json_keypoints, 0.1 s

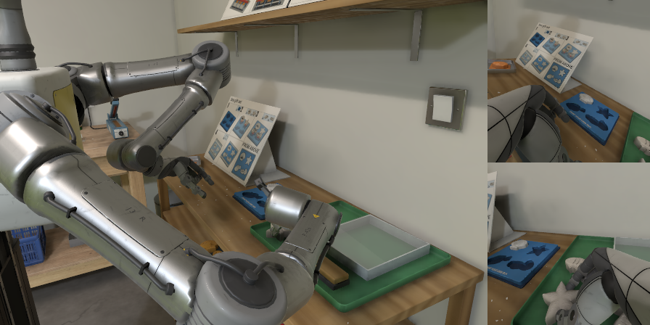R 580 -50 26, -18 62 -77, 96 29 0, 17, tips 15 28 134, 17 75 135, 7 47 75, -11 43 66. L 418 97 116, 68 -31 -67, -42 -91 0, 42, tips 12 -10 134, 16 -91 136, 7 -47 80, -11 -43 71. Base. Camera 252 -810 480, 28 91 -31, 95 -30 -4
{"right": {"points": [601.7, -123.6, 118.4, 562.1, -55.0, 26.4, 597.8, -44.4, 26.5], "thumb": [14.8, 27.6, 133.9], "index": [16.5, 75.1, 135.2], "middle": [7.2, 46.8, 74.9], "ring": [-10.8, 43.4, 66.1]}, "left": {"points": [336.5, 134.4, 195.5, 404.6, 68.4, 115.6, 430.8, 125.1, 115.5], "thumb": [12.0, -10.4, 133.7], "index": [16.1, -91.2, 135.8], "middle": [6.8, -46.7, 80.0], "ring": [-10.9, -43.3, 71.2]}, "base": [0.0, 0.0, 0.000]}

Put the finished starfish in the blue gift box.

{"right": {"points": [602.0, -122.8, 130.4, 569.4, -52.3, 38.3, 590.9, -45.8, 38.4], "thumb": [15.8, 38.6, 131.9], "index": [17.6, 64.4, 133.4], "middle": [7.2, 46.8, 72.5], "ring": [-10.8, 43.3, 64.2]}, "left": {"points": [336.6, 134.5, 195.5, 404.7, 68.6, 115.6, 430.8, 125.1, 115.5], "thumb": [12.0, -9.5, 133.7], "index": [16.2, -91.5, 135.8], "middle": [6.8, -46.6, 80.0], "ring": [-11.0, -43.7, 70.8]}, "base": [0.0, -0.2, 0.000]}
